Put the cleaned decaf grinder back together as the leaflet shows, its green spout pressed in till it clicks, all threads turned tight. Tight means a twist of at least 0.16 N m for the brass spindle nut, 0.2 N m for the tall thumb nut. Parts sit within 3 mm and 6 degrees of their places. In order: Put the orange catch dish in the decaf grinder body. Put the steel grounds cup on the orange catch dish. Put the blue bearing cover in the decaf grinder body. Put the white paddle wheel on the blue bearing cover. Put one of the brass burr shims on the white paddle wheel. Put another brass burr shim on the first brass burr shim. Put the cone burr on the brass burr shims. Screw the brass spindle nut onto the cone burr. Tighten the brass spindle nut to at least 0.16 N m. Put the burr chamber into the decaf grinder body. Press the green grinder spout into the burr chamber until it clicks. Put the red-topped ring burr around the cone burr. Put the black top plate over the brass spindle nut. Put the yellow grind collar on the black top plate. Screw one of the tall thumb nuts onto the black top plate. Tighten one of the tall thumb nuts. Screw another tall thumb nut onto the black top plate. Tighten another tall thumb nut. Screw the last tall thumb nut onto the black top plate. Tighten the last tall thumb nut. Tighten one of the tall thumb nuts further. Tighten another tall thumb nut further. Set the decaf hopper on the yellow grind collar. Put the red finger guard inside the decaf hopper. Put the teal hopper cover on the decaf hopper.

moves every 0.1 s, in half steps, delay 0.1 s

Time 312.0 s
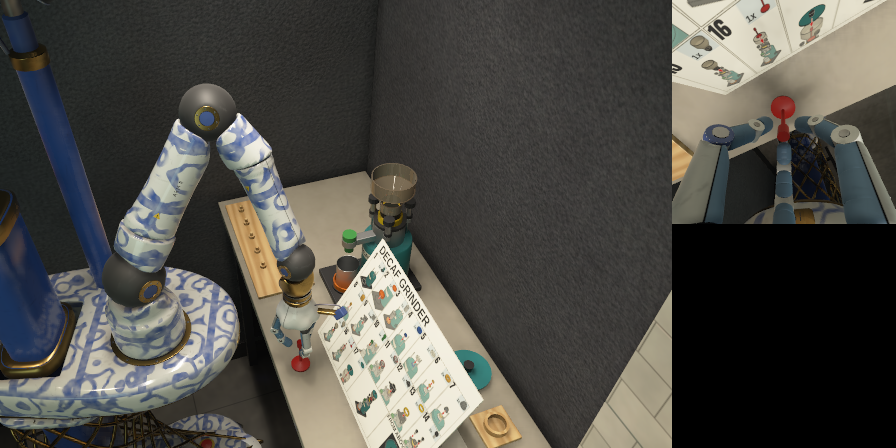C542 R484768451500600500439500421029t500477647i520511647m480511646e448635470

Rt500505500m504498500
R502500501t500505500i495498500m505497500
Rt500505500i495497500m505497500
Rt500505500m505497500
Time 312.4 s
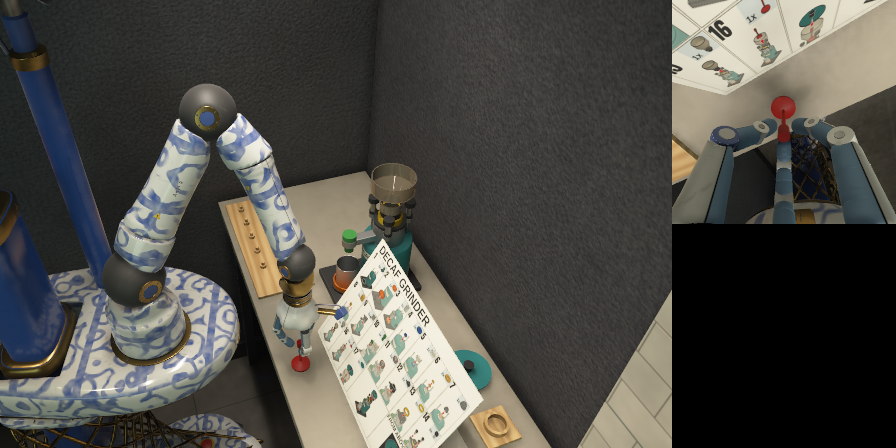C542 R484768451500600500439500421019t500483647i515509647m484509647e448635470

Rt500505500i495497500m505497500
Rt500505500i495497500m505497500
Rt500501500i499500500m505497500
Rt500503498i496497497m504498497
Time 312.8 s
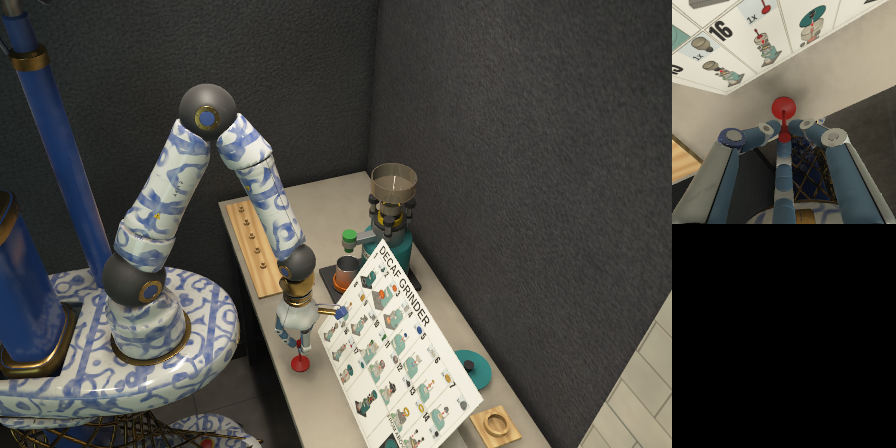C542 R484768451500600500439500421011t500487648i512507648m488507648e448636470

Rt500506496i492495494m508495494
Rt500507496i491494494
R500496500i492495496
R500478500m507496496
